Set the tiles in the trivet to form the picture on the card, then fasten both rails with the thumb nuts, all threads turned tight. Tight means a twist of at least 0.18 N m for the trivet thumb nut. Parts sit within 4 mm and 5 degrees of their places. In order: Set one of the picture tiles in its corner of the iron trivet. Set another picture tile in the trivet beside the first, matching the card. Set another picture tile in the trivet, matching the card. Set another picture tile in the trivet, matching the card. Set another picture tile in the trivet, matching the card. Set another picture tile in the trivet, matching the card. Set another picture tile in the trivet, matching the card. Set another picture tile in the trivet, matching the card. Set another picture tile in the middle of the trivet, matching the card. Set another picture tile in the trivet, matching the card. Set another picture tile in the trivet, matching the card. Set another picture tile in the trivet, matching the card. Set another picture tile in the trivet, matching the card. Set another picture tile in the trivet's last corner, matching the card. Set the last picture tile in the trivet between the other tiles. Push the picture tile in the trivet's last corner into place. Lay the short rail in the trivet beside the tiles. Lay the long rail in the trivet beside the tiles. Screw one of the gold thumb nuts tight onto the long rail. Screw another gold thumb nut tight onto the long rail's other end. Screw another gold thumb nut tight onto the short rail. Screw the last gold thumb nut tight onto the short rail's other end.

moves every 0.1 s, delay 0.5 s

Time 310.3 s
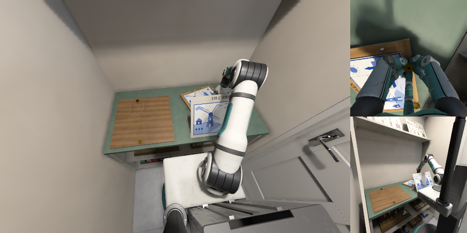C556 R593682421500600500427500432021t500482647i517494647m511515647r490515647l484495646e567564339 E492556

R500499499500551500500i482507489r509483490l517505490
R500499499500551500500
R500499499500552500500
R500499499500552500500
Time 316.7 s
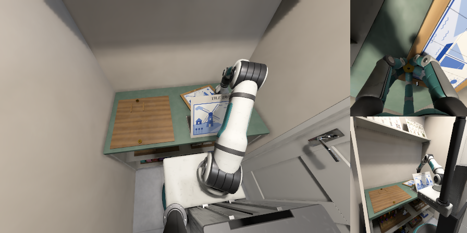C556 R593682421500600500529500596021t500482647i516493646m511515646r490516646l483495646e567565339 E492556

R500499499500552500500m490486491r508483490l519505489
R500499499501552500500
R500499499501552500500
R500499499500552500500
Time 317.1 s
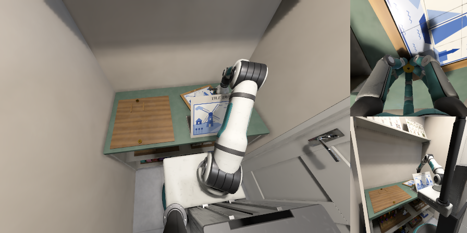C556 R593682421500600500588500547021t500482647i517494646m510515646r489515646l483494647e567565339 E492556

R500499500500552500500
R500499500500553500500i486510490m488487490r507483490l519502488
R500499499500552500500i486512490m486488490l520499488
R501499499500541499500i487514490m484489490l520496489
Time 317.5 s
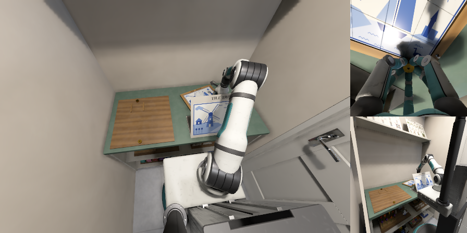C556 R593682421500600500596500471021t500482647i517494646m511515646r489515646l483495647e567564339 E492556

R500499499500500500500i487516490m482491490r505482491l520494490
Ri488518490m481492490l521492490
hold
hold
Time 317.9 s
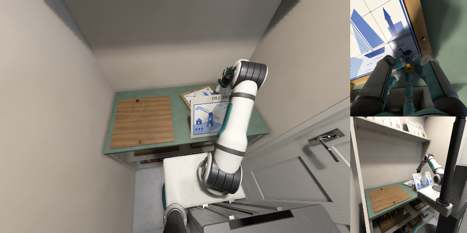C556 R593683421500600500547500412020t500483646i516490646m514512646r491515646l483500646e567565339 E492556

Rt500512494i488517490r507483490l522493489
hold
R500499499500508500500m482491490l522492489
R500499498501519500500
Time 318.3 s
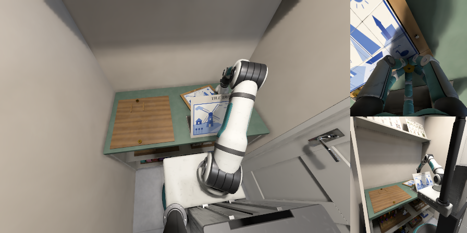C556 R593682421500600500548500412020t500483646i516492646m513514646r489515646l483498646e567565339 E492556

R501499498501520500500m481492490r506483490
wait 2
Rt500511494i487515490m482491490r507485491l521494489
R500498499t500506497i493506496m492495496r503492496l510499495
R500496499t500499500i500501500m500500501r500499500l500500501
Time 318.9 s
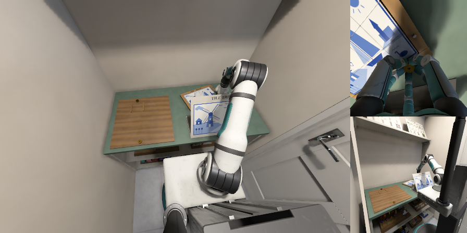C556 R593682421500600500533501406020t500483646i516491646m513513646r489515646l483497646e567564339 E492556

R501494499i501501500m500501500r499500500l499499500
R501491499i501501500r499500500
R500486499t500500499i501501499m500501499r499500499l500499499
R498483498t500499499i502500499m501502499r499501499l500499499
R491485496t500494500i506500500m502505500r497505500l495497500
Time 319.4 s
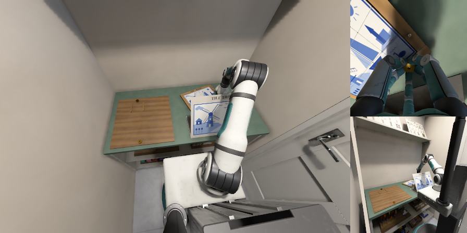C556 R593682421499600500529500404021t500482647i516490646m514513647r490515646l482498647e567564339 E492556

R481489493500497500500t500491500i510499501m504508500r495508500l492495500
R465493488500490500500t500491500i510499501m504509501r495508501l491495500
R452496484500484500500t500494500i506500500m502506500
R443497480500480500500i503501500
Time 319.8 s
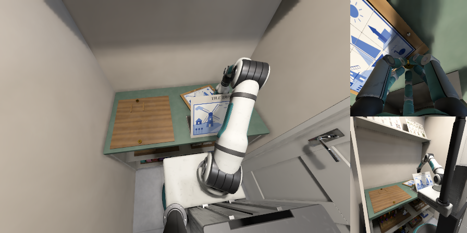C556 R592677421500600500528501404023t500481646i518490646m514515646r488516646l481497647e566562337 E492556

R439498479500476500500m500501500r499501500
R438498479500473500500
R438499479499472500500
R439499478499471500500
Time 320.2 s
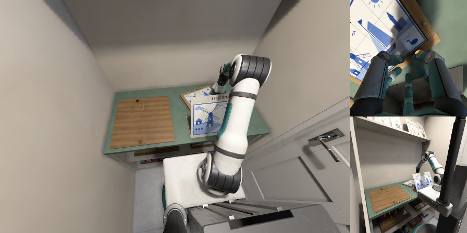C556 R578674416500600501541501409042t500471646i528490646m518523646r483523646l473492646e560555333 E492556

R439499478500469501500
R440499476500467501500
R441499474500467501500
R442499472500466501500
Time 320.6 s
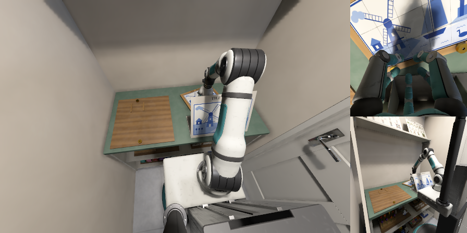C556 R552674407501600500573500431044t500470646i528491646m518524646r483524647l471491646e548547328 E492556

R443499470500466500500
R444499467499465500500
R446499464499465501500
R448499462500466501500
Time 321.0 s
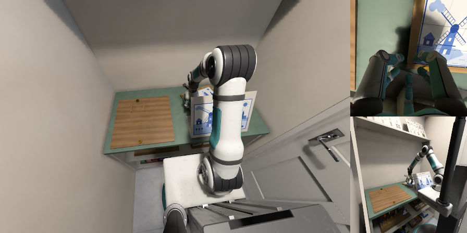C556 R525674397500600501597500474044t500470646i528491646m518524646r483524647l471491646e537543321 E492556

R450499460500466501500
R451499458499466501500
R453500456499467501500
R453499455500468501500
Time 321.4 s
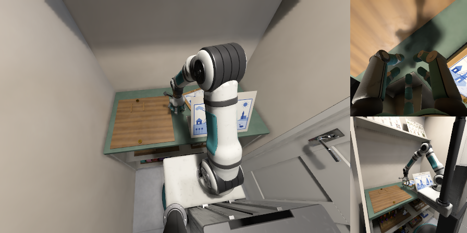C556 R500674383501600500596499526044t500470646i528491646m518524646r483524647l471491646e527540314 E492556

R454499455500469500500
R454500455499471500500
R454501455499473501500
R455502455499475501500
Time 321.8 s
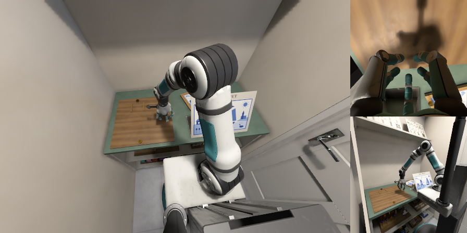C556 R479674365500600501571499571044t500470646i528491646m518524646r483524647l471491646e519537306 E492556

R457503458499478501500
R465506466499483501500
R476508476500489501500
R488510488500494500500
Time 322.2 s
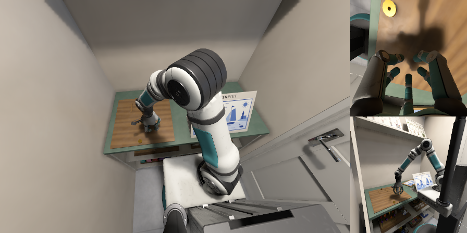C556 R458674345501600501533499594044t500470646i528491646m518524646r483524647l471491646e511537299 E492556

R497509496499496500500
R500506499
R501501500500500501500
hold
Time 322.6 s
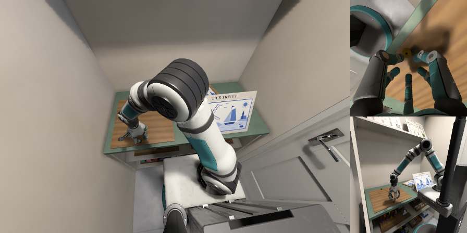C556 R443677330500600501507499600044t500470646i528491646m518524646r483524647l471491646e503540294 E492556

hold
hold
hold
R501499500
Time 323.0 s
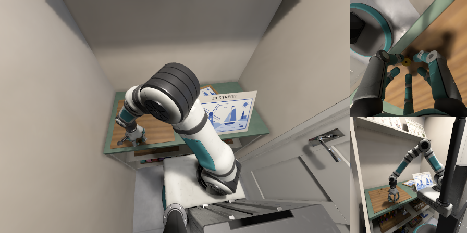C556 R442680329500600500503500600044t500470646i528491646m518524646r483524647l471491646e501541295 E492556

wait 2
R503501498
R504504497500499500500
R503506497
R502507498
R502507499
R501507499t500501500i499500500m499499500r501499500l502500500
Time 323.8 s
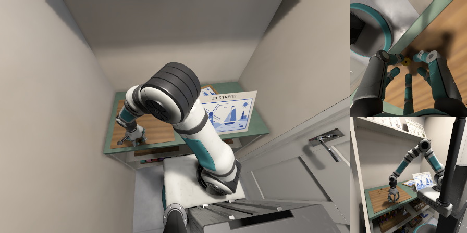C556 R442680329500600500503500600044t500470646i528491646m518524646r483524647l471491646e501541295 E492556

R501505499t500505500i496501500m497496500r503496500l505501500
R501503499
Rt500505500i496501500m497496500r503496500l505501500
R501500500t500505500i496501500m497496500r503496500l505501500
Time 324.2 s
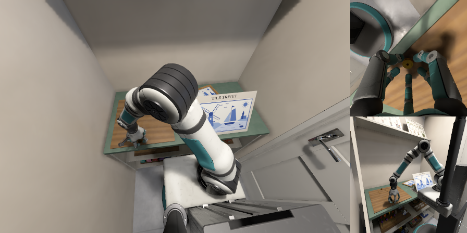C556 R443683328500600500502500600044t500470646i528491646m518524646r483524647l471491646e500542296 E492556

Rt500504500i496501500m497496500r503496500l505501500
Rt500505500i496501500m497496500r503496500l505502500
R501498499t500505500i496501500m497496500r503496500l505502500
Rt500505500i496502500m497496500r503496500l505502500
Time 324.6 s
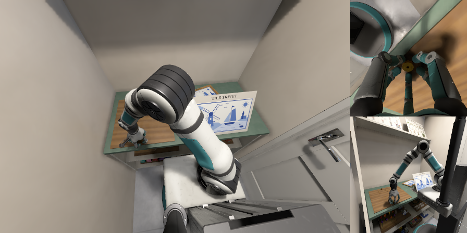C556 R443685328500600500502500600035t500475646i525492646m515520647r485521647l476492647e499543296 E492556

Rt500499500i496502500m499499500r503495500l501500500
Rt500502499i499501500m498498499r501498499l503501499
Rt500506496i493502496m495493495r505493495l509503495
Rt500511495i488504493m491488492r508489492l514505492
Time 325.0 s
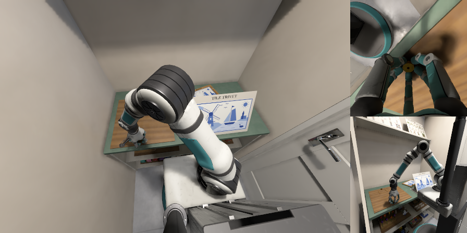C556 R443685328500600500502500600024t500481647i521493646m512516647r488517647l481494647e499543296 E492556

Rt500512494i485504491m490486491r510487491l517505490
Ri486504492l516504491
Rm490487492
hold
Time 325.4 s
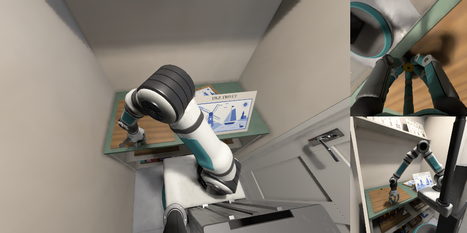C556 R443685328500600500502500600022t500481647i519494647m512516647r489515647l482494647e499543296 E492556

hold
R501492500
R503485502
R511479510
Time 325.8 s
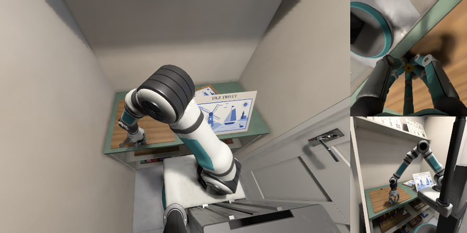C556 R443685328500600500502500600020t500482646i518494646m511515646r489514646l483495647e499543296 E492556

R521478520
R531482532
R540488541
R544493545
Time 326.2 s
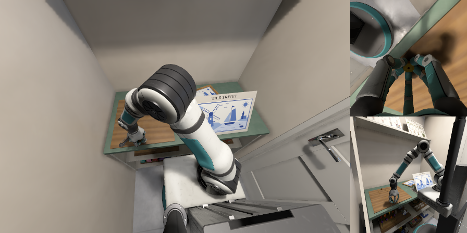C556 R443682329500600500502500600020t500482646i518494646m511515647r489514646l483495647e501542295 E492556

R544496546500499500500
R544498545500493499500
R544499544501485499500
R544500544501479500500
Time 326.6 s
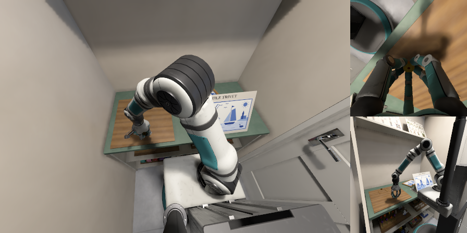C556 R455675342500600500502500600020t500482646i518494646m511515647r489514646l483495647e510538298 E492556

R544499545501475500500i486503493r510489492l516502492
R545499545501472499500
R547499543501469499500
R548499542501467499500
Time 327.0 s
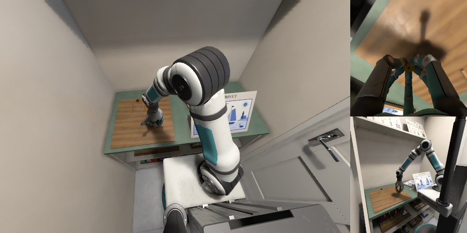C556 R474674362500600499491501600020t500482646i518494646m511515647r489514646l483495647e518538306 E492556

R549499540501466499500
R551499538500465500500
R553500536500464500500
R554500534501464499500
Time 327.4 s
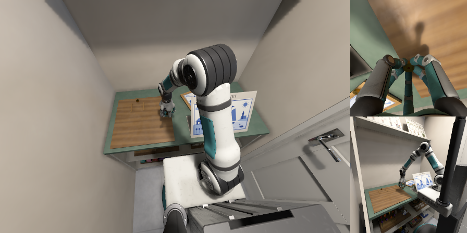C556 R493674381499600500452500588020t500482646i518494646m511514647r489514646l483494647e525540315 E492556

R555499532501463499500
R556499529501463500500
R557499528501463500500
R558499526501463499500
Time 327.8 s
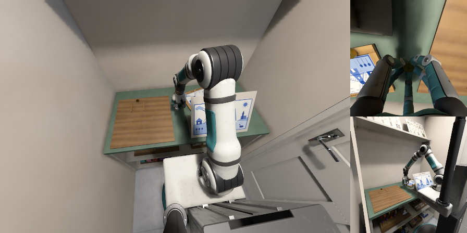C556 R515674398499600499414500552020t500482646i518493646m511514647r490514646l483494647e533545323 E492556

R559499524501464499500
R559499523500465500500
R559499524500466500500
R559500524501468499500
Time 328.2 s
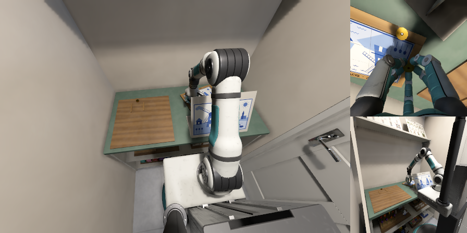C556 R539674412499600500400499499020t500482646i518493646m511514647r490514646l483494647e543550331 E492556

R558500524501470499500
R557500523501472500500
R554501522501476500500
R543502517501482499500
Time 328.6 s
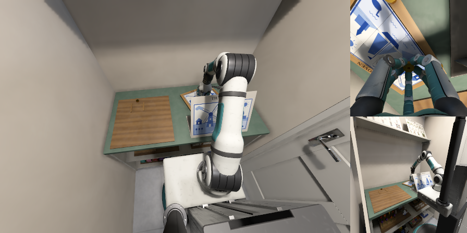C556 R565674423499600499414499448020t500482646i518493646m511514647r490514646l483494647e554558337 E492556

R530502512501488499500
R518503507501493499500
R509504503500496500500
R503502500500498500500
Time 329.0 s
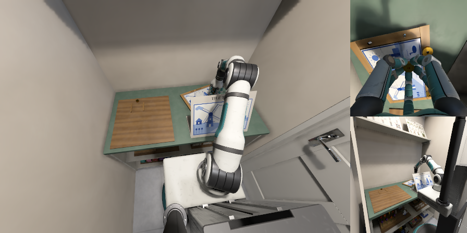C556 R589675434499600500443499418020t500482646i518493646m511514647r490514646l483494647e565571344 E492556

R500500499
hold
hold
hold
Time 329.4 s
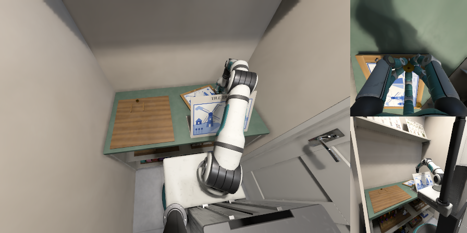C556 R599677438500600500454499411020t500482646i518493646m511514647r490514646l483494647e570579346 E492556

hold
R499499499
hold
hold
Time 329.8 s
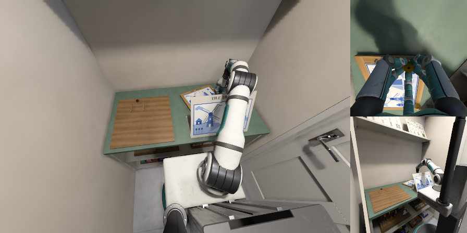C556 R599677438500600500454500411020t500482646i518493646m511514647r490514646l483494647e570579346 E492556

hold
R499500499
R499502498
R499504498
R500504499
R500505499
R500504499
R500503499
R500502499
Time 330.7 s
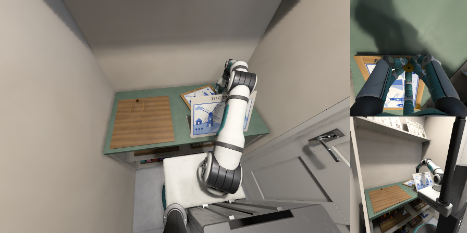C556 R598678437500600500454500411020t500482646i518493646m511514647r490514646l483494647e569579347 E492556

R499502499i485503492m490488491r510490492l516501491
R499501499
hold
hold
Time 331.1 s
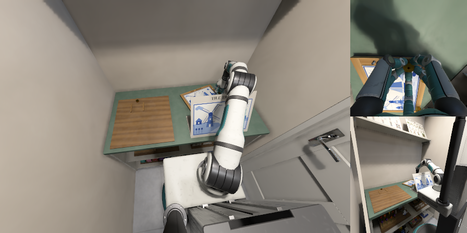C556 R598680437500600500454500411020t500482646i518493646m511514647r490514646l483494647e570580347 E492556

R500499499500516500500
R500499499500534500500t500513493i483505490m489486490r511488491l518503490
R500499499500544500500m488486490
R500499499500549500500
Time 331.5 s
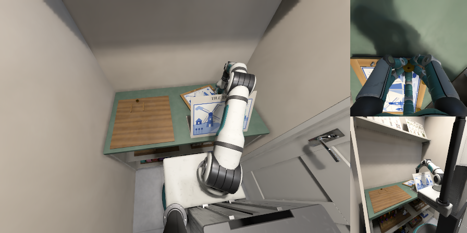C556 R598682437500600500454500411020t500482646i518493646m511514646r490514646l483494647e570581347 E492556

R499499499500551500500l519502490
R499499499500551500500
R500499499500551500500
R500499499500552500500
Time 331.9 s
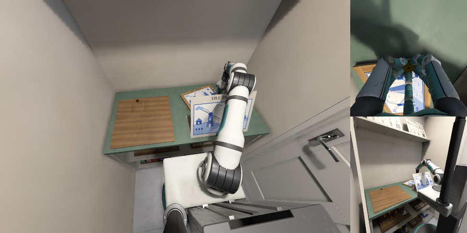C556 R598682437500600500428500431020t500482646i518493646m511514646r490514646l483494646e570581347 E492556

R500499499500552500500
R499499499500551500500
R499499499500551500500
R500499499500551500500
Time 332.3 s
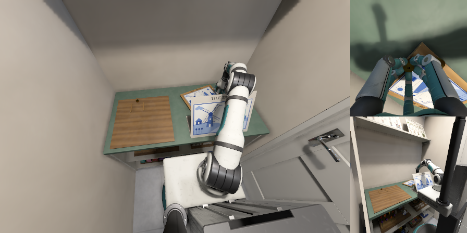C556 R598682438500600500400500500020t500482646i518493646m511514646r490514646l483494647e570581347 E492556

R500499499500552500500
R500499499500552500500
R499499499500551500500
R499499499501551500500
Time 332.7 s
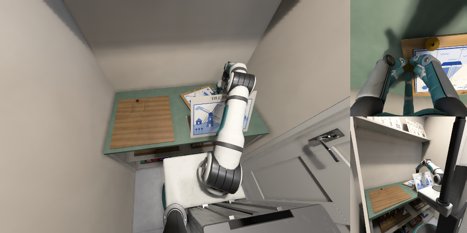C556 R599682438500600500429500570020t500482646i518493646m511514646r490514646l483494647e570581347 E492556

R499499499501552500500
R499499499500552501500
R499499499500551501500
R499499499500551500500
